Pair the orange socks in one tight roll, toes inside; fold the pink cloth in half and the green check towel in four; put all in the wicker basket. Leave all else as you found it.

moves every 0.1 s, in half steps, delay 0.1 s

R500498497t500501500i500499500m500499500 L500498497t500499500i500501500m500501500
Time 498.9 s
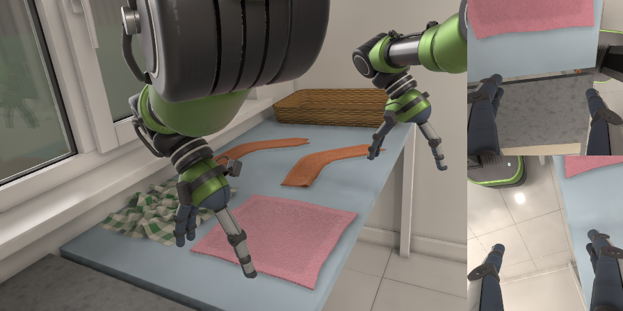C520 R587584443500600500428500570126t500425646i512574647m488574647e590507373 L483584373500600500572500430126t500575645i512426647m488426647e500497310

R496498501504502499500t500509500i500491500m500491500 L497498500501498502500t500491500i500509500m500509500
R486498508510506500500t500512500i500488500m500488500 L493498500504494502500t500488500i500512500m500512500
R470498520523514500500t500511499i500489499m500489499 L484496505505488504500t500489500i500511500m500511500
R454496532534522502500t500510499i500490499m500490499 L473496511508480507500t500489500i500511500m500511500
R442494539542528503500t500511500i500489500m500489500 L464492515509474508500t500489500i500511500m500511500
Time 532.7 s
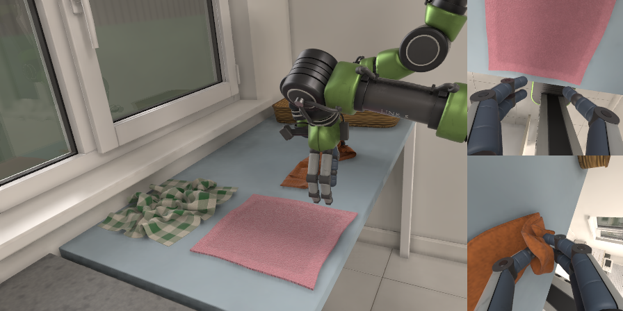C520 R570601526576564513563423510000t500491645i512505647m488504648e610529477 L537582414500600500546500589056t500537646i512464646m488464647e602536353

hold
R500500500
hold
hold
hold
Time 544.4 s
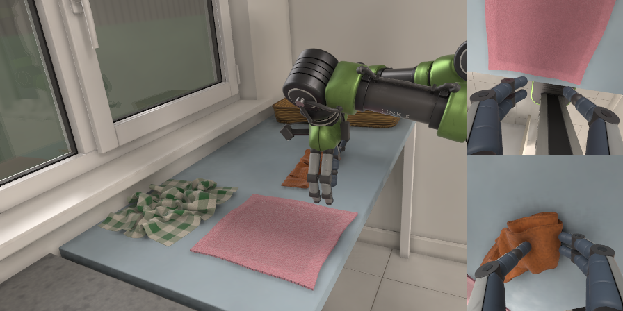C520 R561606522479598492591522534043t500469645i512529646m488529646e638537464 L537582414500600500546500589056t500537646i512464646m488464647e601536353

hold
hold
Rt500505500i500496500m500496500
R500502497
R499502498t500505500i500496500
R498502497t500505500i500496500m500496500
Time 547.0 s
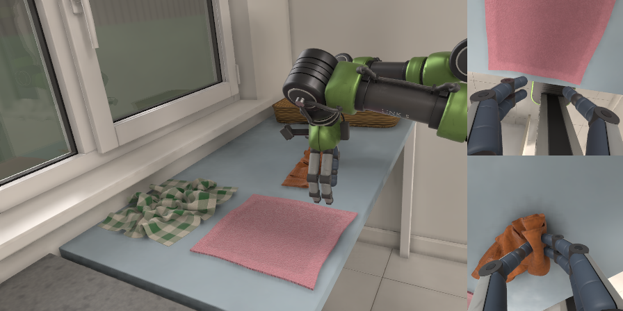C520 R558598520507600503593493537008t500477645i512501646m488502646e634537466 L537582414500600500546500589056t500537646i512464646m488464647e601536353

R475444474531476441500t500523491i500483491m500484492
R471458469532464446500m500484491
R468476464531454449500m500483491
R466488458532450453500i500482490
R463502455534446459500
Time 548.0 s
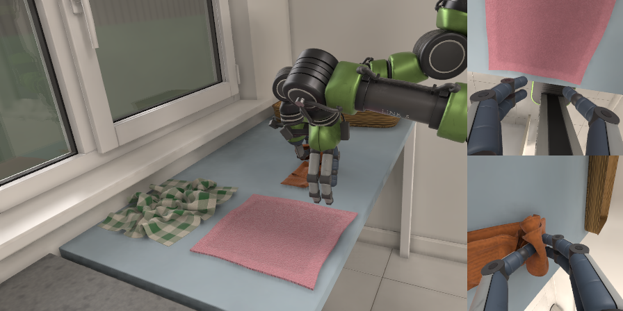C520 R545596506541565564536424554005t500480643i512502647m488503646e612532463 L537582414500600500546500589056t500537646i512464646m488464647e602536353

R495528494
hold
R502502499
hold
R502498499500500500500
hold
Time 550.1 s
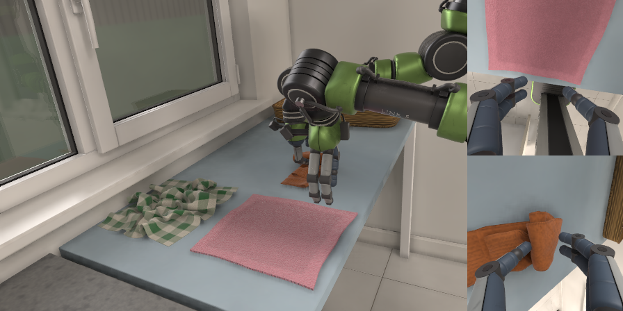C520 R543596503528584546545446572043t500470645i512529647m488530646e618534465 L537582414500600500546500589056t500537646i512464646m488464647e601536353

R507456510436500539500
R517456525435500540500
R528462544436500539500
R536472553442500537500
R533482553456500528500
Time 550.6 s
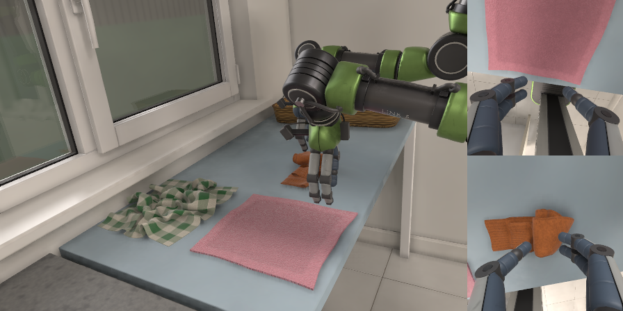C520 R545588507501600501552499585042t500470645i512529647m488530646e624534472 L537582414500600500546500589056t500537646i512464646m488464647e601536353

R526488541470500520500
R515494523483500511500
hold
hold
hold
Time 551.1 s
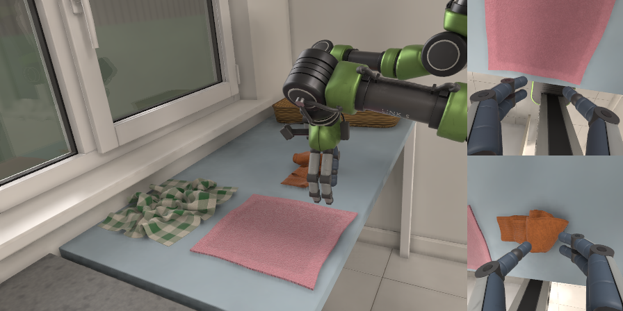C520 R549587513488598482551521583042t500470645i512529647m488530646e625534476 L537582414500600500546500589056t500537646i512464646m488464647e601536353

hold
hold
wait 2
R506516498498512501500
R510534497497528502500
R518554497495544504500
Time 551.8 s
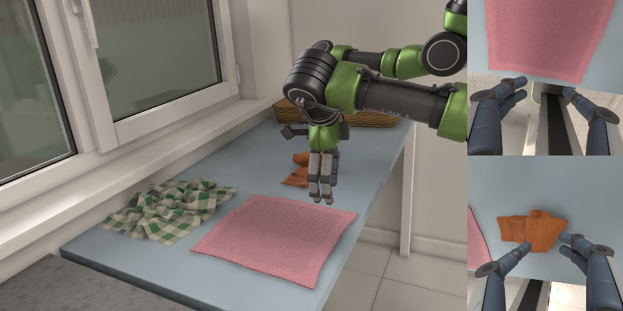C520 R549588513488598482554522581042t500470645i512529647m488530646e626534475 L537582414500600500546500589056t500537646i512464646m488464647e601536353

R519564498496550505500
R516568498496542505500
R512564499498530504500
R506554498
R503540500
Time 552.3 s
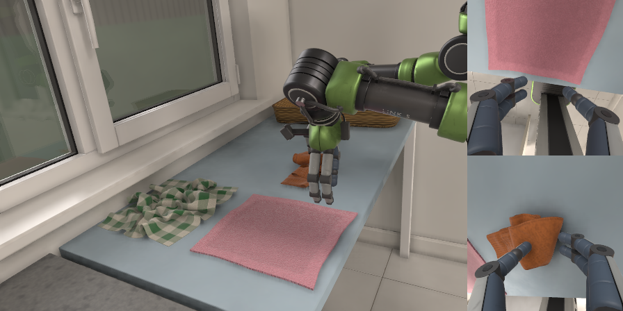C520 R552602513480597484575526561043t500470645i512529647m488530646e633536469 L537582414500600500546500589056t500537646i512464646m488464647e601536353

R502524499
R502510499500500500500
hold
hold
Rt500501501
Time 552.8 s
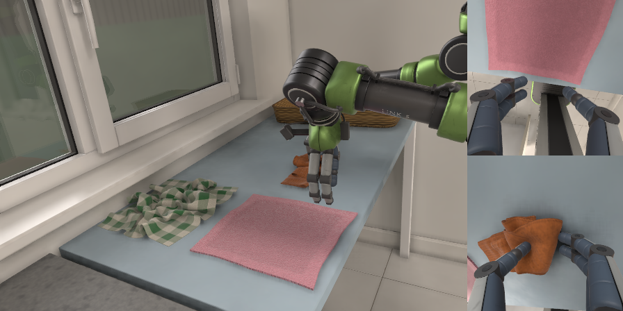C520 R552606513479597484576526560043t500469645i512529647m488530646e632536469 L537582414500600500546500589056t500537646i512464646m488464647e601536353

Rt500502501
Ri500501500
Rt500506500i500495500m500496500
R500504497
R498504497t500503499i500495500m500496500
Rt500500499i500495500m500496500
R498504497i500495500m500496501
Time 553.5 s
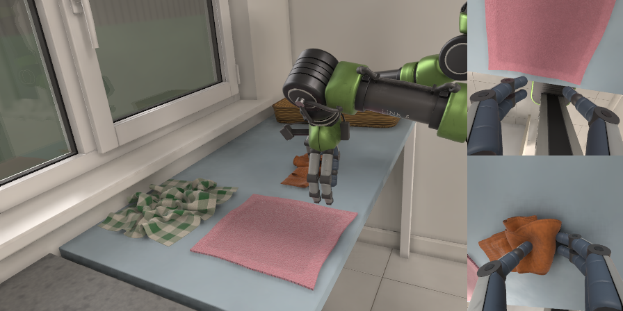C520 R552606513479596484576526560036t500471645i512524647m488526646e632536470 L537582414500600500546500589056t500537646i512464646m488464647e601536353

R499504496i500495500m500496500
R499504496t500499501i500495500m500495500
R498504494i500495500m500495500
R496504495i500495500m500495500
R496506495i500495500m500495500
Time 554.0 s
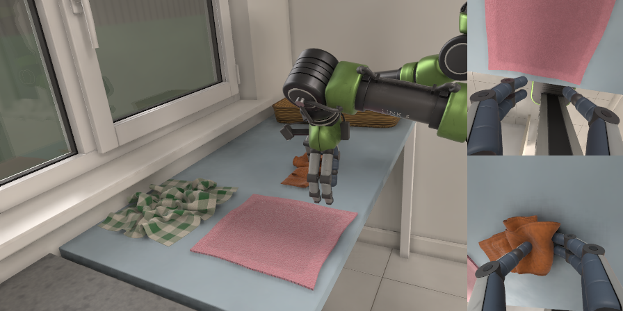C520 R551606512479596484576526560030t500471645i512517647m488519647e632536469 L537582414500600500546500589056t500537646i512464646m488464647e601536353

R496506495i500495500m500495500
R498506494i500495500m500495500
R498506494i500494500m500495500
R497506492i500494500m500495500
Ri500493499m500494499
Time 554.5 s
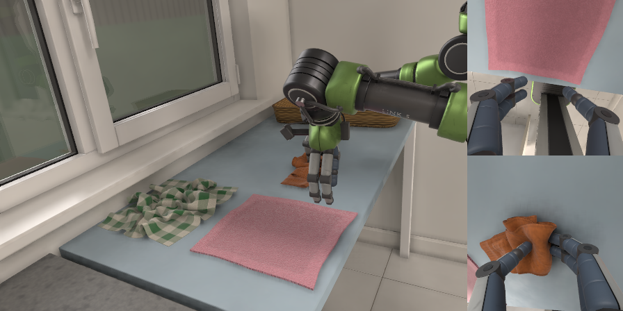C520 R551606512479596484576527560024t500471645i512511647m488513647e632536470 L537582414500600500546500589056t500537646i512464646m488464647e601536353

R498506494i500493499m500494500
Ri500493499m500494500
Ri500493499m500495500
R499504496502500496500i500494499m500494499
R500496493507500490500m500494499
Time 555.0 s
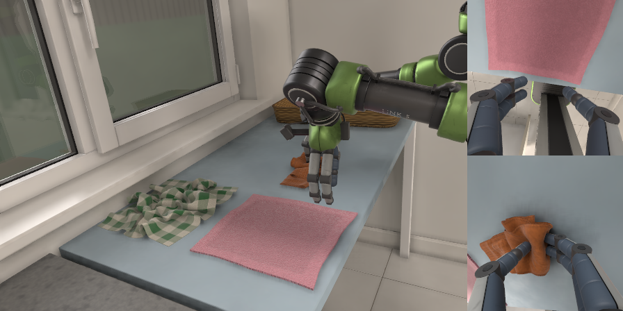C520 R550606512479596484576527560019t500469646i512505647m488506647e632536470 L537582414500600500546500589056t500537646i512464646m488464647e601536353

R497484490514500482500t500507498i500494497m500495497
R495466486524500469500t500517496i500488494m500489495
R491450484534498459500t500525491i500483490m500484491
R487440480541496451500t500522492i500484491m500485492
R483440475544492449500t500519493i500484492m500486493
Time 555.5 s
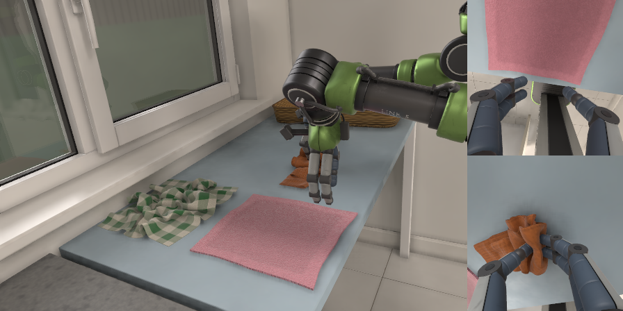C520 R549600510498600499578502563005t500477643i512498645m488499645e630536467 L537582414500600500546500589056t500537646i512464646m488464647e601536353

R480450467546484452500
R476462463548476454500
R473474455547468456500m500485492
R471486449547464459500t500518494
R469500446545460463500
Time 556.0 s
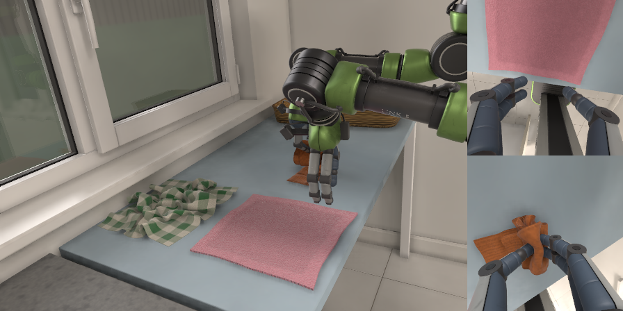C520 R545591503530589536560454566003t500478643i512498646m488499645e619534465 L537582414500600500546500589056t500537646i512464646m488464647e601536353

R469512443543460467500
R472526446538464474500
R476536455529472483500t500518494
R484540469519482488500
R492534483509490496500
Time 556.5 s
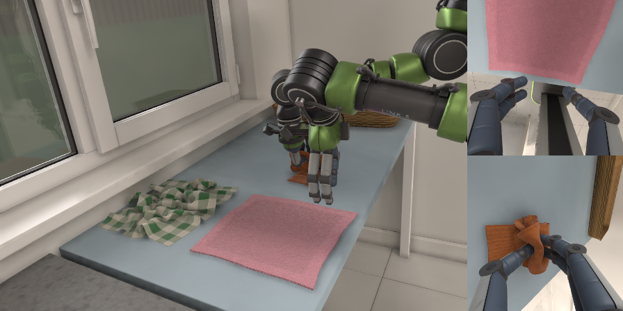C520 R538595493533567567530425559003t500479643i512498646m488499645e610531459 L537582414500600500546500589056t500537646i512464646m488464647e602536353

R498520491t500518493m500485491
R502508496500498500500
hold
R503500500500500500500
hold
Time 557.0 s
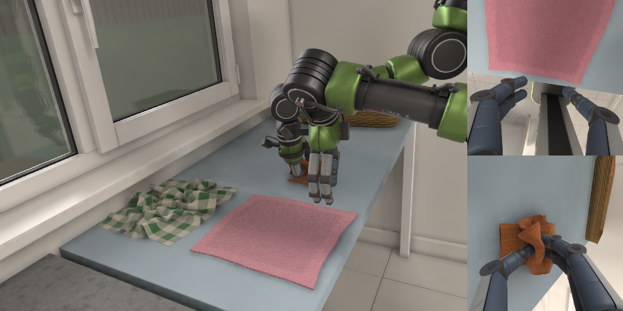C520 R538599492532564570527423558003t500479643i512499646m488499645e609531459 L537582414500600500546500589056t500537646i512464646m488464647e601536353

hold
R500498500498500501500t500515495i500489493m500490494
R500498500497500502500t500504499i500507499m500507500
R502496499492500503500t500493502i500521500m500526501
R502496499489500506500t500489503i500526501m500523501
R502494499486500505500t500487502i500527500m500526500
R500494497483500508500t500494500i500516500m500514500
